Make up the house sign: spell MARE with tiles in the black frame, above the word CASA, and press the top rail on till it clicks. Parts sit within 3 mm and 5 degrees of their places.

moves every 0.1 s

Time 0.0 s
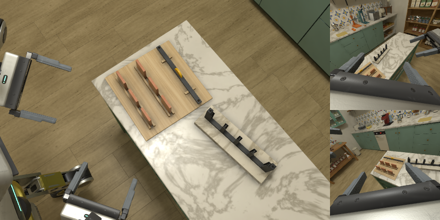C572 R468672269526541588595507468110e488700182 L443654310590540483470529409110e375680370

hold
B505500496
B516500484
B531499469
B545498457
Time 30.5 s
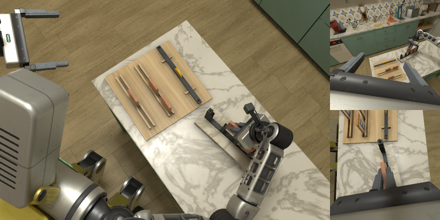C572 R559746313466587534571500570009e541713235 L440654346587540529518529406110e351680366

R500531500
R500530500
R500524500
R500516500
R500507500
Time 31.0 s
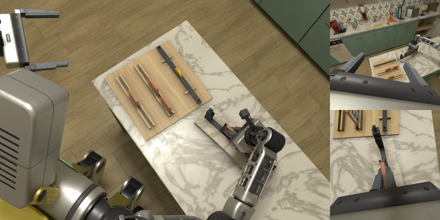C572 R558758313466587534571500570009e540718233 L440654346587540529518529406110e351680366

hold
R500501500
hold
R500501500500500500527
hold
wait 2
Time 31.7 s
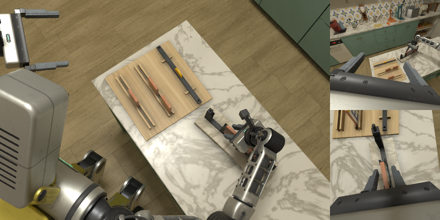C572 R558759313466587534571500570036e540718233 L440654346587540529518529406110e351680366

R499498500
R500488500
R499475501
R491464504
R481461509500501500500
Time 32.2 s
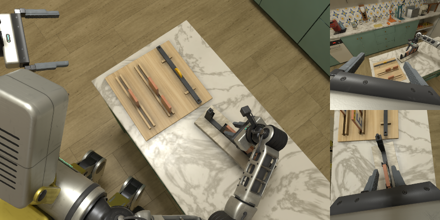C572 R557749314466587535571500570036e541715234 L440654346587540529518529406110e351680366

R467472517500503501500
R455488523500505501500
R449498525501505501500
R449500525501504500500
R449500525500504500500
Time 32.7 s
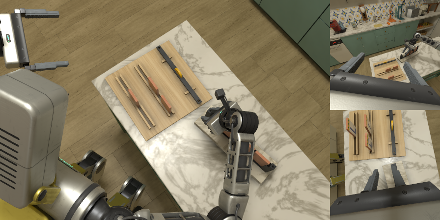C572 R534742326468587538576500565036e540717238 L440654346587540529518529406110e351680366

R450500526500505501500e494512523
R450503526501505501500
R451507525501505501500
R455514522501505500500
R460519520500504500500
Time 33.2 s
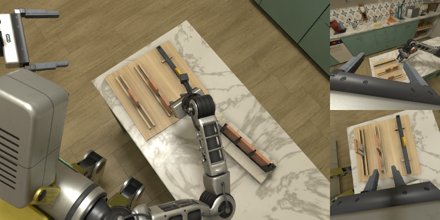C572 R509745340471587541582500558036e536723251 L440654346587540529518529406110e351680366

R471520514500503501500
R483516509500503501500
R492509504
R498503501
hold
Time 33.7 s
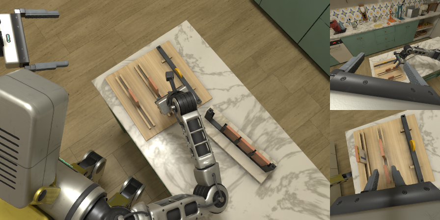C572 R500752345472586542584501554036e533727256 L440654346587540529518529406110e351680366

hold
hold
R500508500
R500517500
R500524500
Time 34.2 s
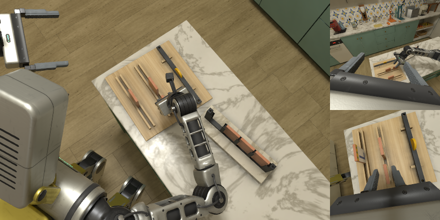C572 R500755345472586542584501554036e533728255 L440654346587540529518529406110e351680366

R500525500
R500522500
R500515500
R500508500
hold
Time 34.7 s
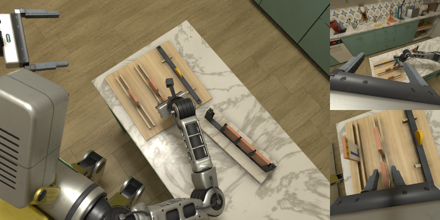C572 R500765345472586542584501554036e531732253 L440654346587540529518529406110e351680366

hold
R500500500501500500464
hold
hold
hold
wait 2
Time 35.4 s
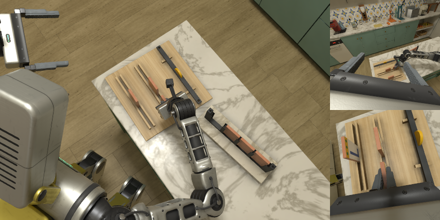C572 R500765345472586543584500554009e531732253 L440654346587540529518529406110e351680366

R500489500
R500478500
R500465500
R500457500
R502451500
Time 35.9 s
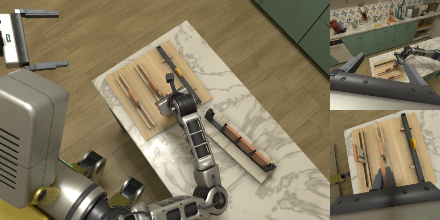C572 R500752345472586543584500554009e534727255 L440654346587540529518529406110e351680366

R504451498
R515458494500498500500
R528467489500496500500
R539481485500495500500
R545493483500494500500
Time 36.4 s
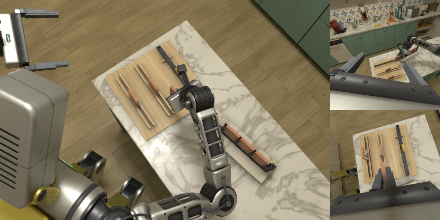C572 R511732340470586541581500558009e538717254 L440654346587540529518529406110e351680366

R547499482500494500500
R547500482500494500500
R547500482500494500500
R546501482500495500500
R543505483500495500500
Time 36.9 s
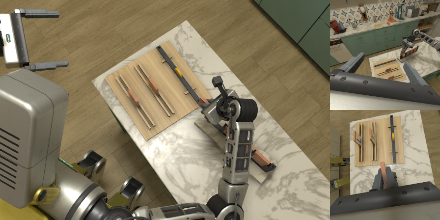C572 R536732330465586538574500567009e541714244 L440654346587540529518529406110e351680366

R537509485500495499500
R524512491500497499500
R511513496
R504509499
hold
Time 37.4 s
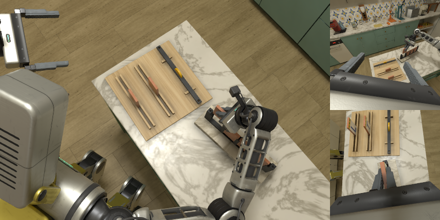C572 R547737325464586537571500570009e541714242 L440654346587540529518529406110e351680366

R500501500
hold
hold
hold
R499508500
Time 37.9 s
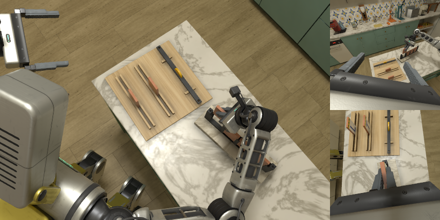C572 R547738325464586537571500570009e541714242 L440654346587540529518529406110e351680366

R499518500
R500526500
R500530500
R500532500
R500531500
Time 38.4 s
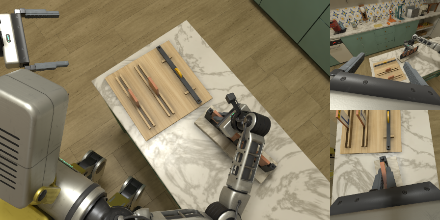C572 R547753325464586536571500570009e539719240 L440654346587540529518529406110e351680366

R500524500
R500516500
R500507500
hold
hold
R500501500500499500527
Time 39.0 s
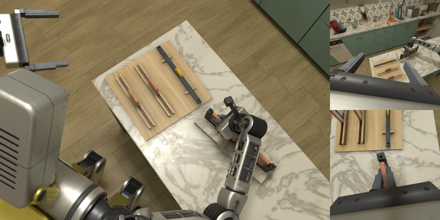C572 R547759325464586536571500570009e539721239 L440654346587540529518529406110e351680366

hold
hold
hold
R500498500
R500489500
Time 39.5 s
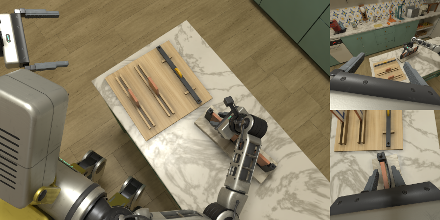C572 R547758325464586536571500571036e539721239 L440654346587540529518529406110e351680366

R499478501
R496467505
R492461512500501501500
R484470525500503501500
R477485536500504501500
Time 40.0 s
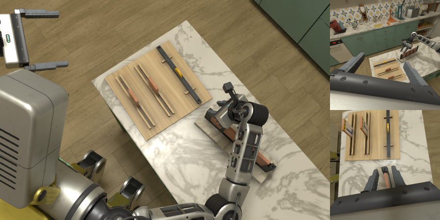C572 R542743333464586537573500569036e540717245 L440654346587540529518529406110e351680366

R472495542500504501500e491504536
R472498544501504500500e488505536
R472499544502504500500
R472501543501504500500
R472503543501505501500
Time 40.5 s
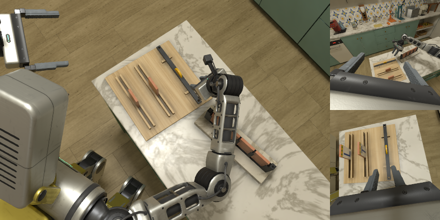C572 R527742357466585541577500563036e534718265 L440654346587540529518529406110e351680366

R472506542501505501500
R473514540501505500500
R476523537501505500500
R481530530502504501500
R486533522502504501500
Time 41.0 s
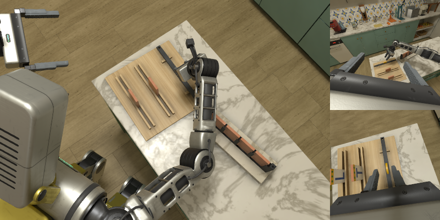C572 R515753376469584545582501557036e524719280 L440654346587540529518529406110e351680366

R491529514501503500500
R495520508500502500500
R498510504
hold
hold
hold
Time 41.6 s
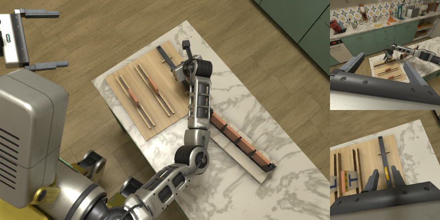C572 R513760379470584546584500555036e520722283 L440654346587540529518529406110e351680366

hold
R500511500
R500522500
R500525500
R500520501
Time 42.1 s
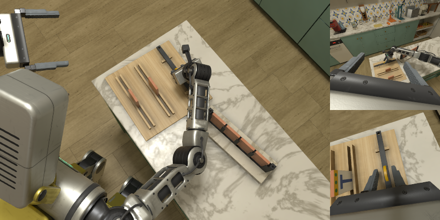C572 R513768379470584546584501555036e519725283 L440654346587540529518529406110e351680366

R500512500
hold
hold
R500500500500500500464
R500500500
hold
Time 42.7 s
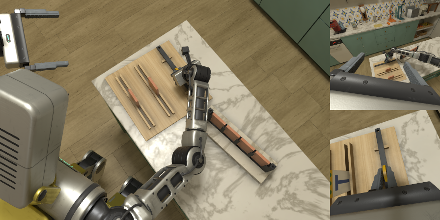C572 R513770379470584546584500555007e518726283 L440654346587540529518529406110e351680366

hold
hold
hold
R500489500
R500476500
R500460501501500500500
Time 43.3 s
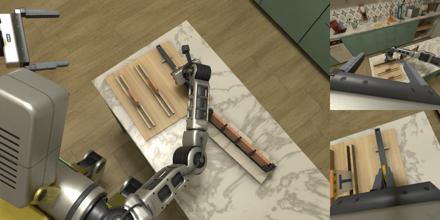C572 R513766380470584546584501555007e519724283 L440654347587540529518529406110e351680366

R500452499
R501447499
R503448496
R510455485500499500500e512486493
R519466472500498500500
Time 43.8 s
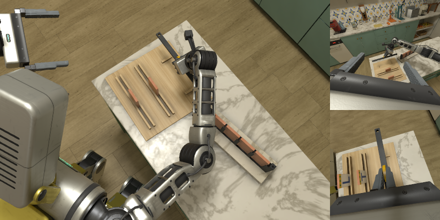C572 R515741377470584546583500555007e524714282 L440654347587540529518529406110e351680366

R527481463500497500500
R529493458500496500500
R530500456500496500500
R530501456500496501500
R530500455500496501500
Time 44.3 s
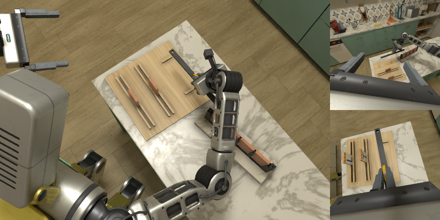C572 R529736355467583544580500560007e535716264 L440654346587540529518529406110e351680366

R530500455500496500500
R530500456500496500500
R530500456500496500500
R530500456500497500500
R530500456499497500500
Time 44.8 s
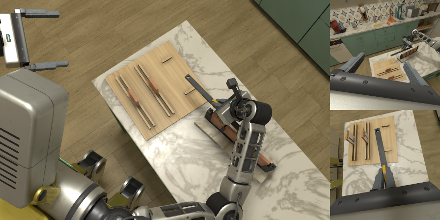C572 R545736330464583542576500566007e540715244 L440654346587540529518529406110e351680366

R530499456499496500500
R529500457500496500500
R527504459500497500500
R523507463500498500500
R515509473
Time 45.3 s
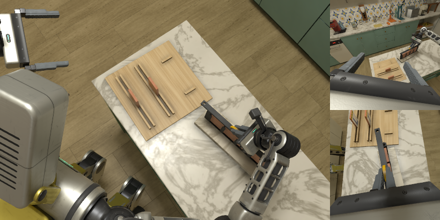C572 R559738308461583539571500570007e541712229 L440654346587540529518529406110e351680366

R507509483500499500500
R503505492
hold
R500499500
hold
hold
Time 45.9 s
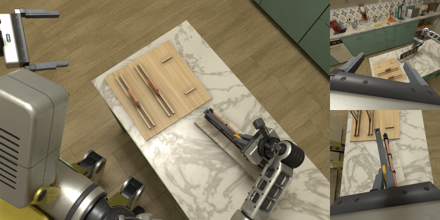C572 R561741303461583539571500571007e541712225 L440654346587540529518529406110e351680366

hold
hold
R505500506
R509502511
R509505511
R506506507
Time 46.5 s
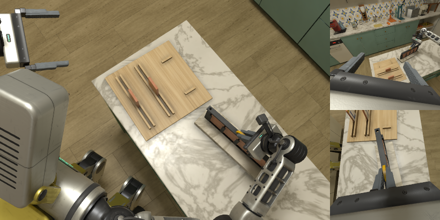C572 R564742307461583539571500571007e541713231 L440654347587540529518529406110e351680366

R503506503
R501503500
R500502499
R499501499500500500500
R500501499
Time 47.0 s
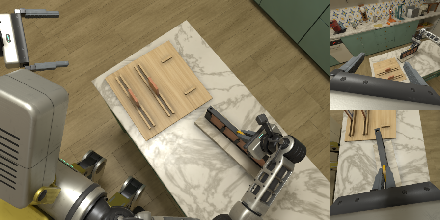C572 R565744307461584539571500570007e541713231 L440654346587540529518529406110e351680366

R500501500
R501500501
R501500501
R500501500
hold
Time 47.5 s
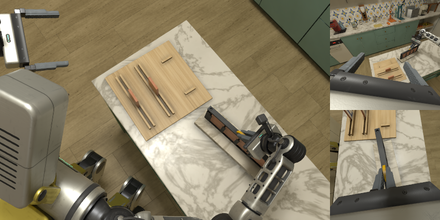C572 R565745307461584539571500570007e541714232 L440654346587540529518529406110e351680366

R500501500
hold
R500499500
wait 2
R500501500
R500504500
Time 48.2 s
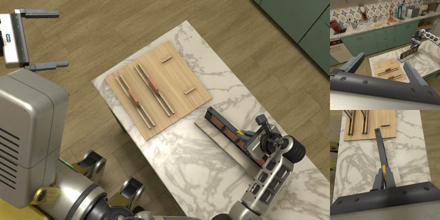C572 R565746307461584539571500570007e541714231 L440654346587540529518529406110e351680366

R500505500
R500505500
R499505500
R499508500
R499510500
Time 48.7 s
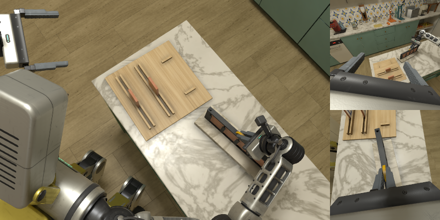C572 R565747307461583539571500570007e541714231 L439653346587540529518529406110e351680366

R499512500
R499515500
R499517500
R501500500500500500500
hold
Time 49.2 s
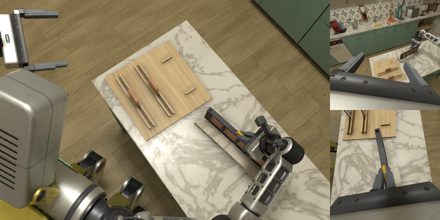C572 R565747307461583540571500570007e541715231 L440654346587540529518529406110e351680366

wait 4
R500500500499500500500
R500499500
hold
R500498500
hold
hold
R499500500499500500515
R499501500499500500529
hold
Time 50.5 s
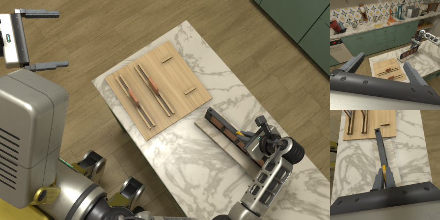C572 R565747307461583539571500570007e541715231 L440653346587540529518529406110e351680366

hold
R500501500
R500499500
R500488500
R501475499500500500516
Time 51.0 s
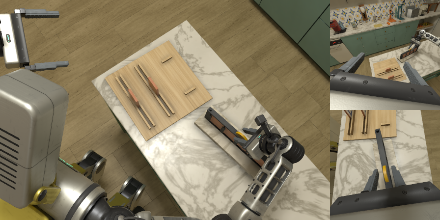C572 R565746307461584539571501570036e541714231 L440654346587540529518529406110e351680366

R505461495
R510453490500500500525
R514451487
R515455485500500500510e505474507
R513466487e504474503
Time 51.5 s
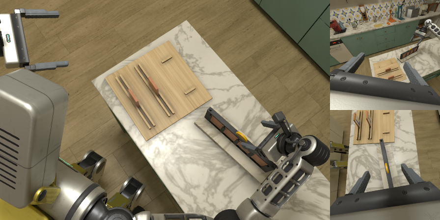C572 R570722302461583539571500570088e543704234 L440654346587540529518529406110e351680366

R509477490e502481500
R505489495e501489500
Re500498501
hold
hold
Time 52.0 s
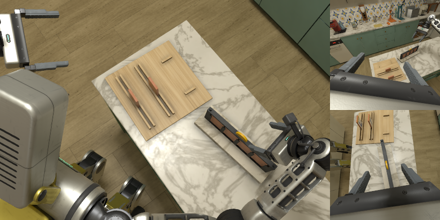C572 R572716299461583539571500570087e544699234 L440654346587540529518529406110e351680366

hold
hold
hold
hold
hold
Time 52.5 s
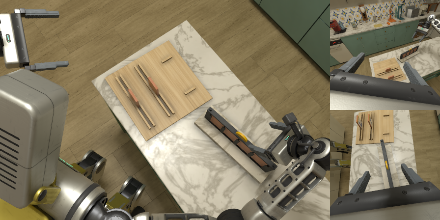C572 R572716299461584539571500570087e544699234 L440654346587540529518529406110e351680366

hold
hold
hold
hold
hold
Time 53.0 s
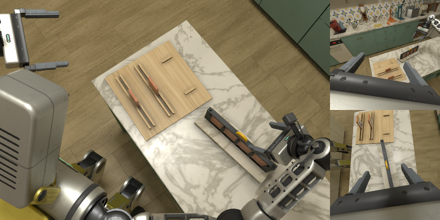C572 R572716299461584539571500570087e544699235 L440654346587540529518529406110e351680366

done
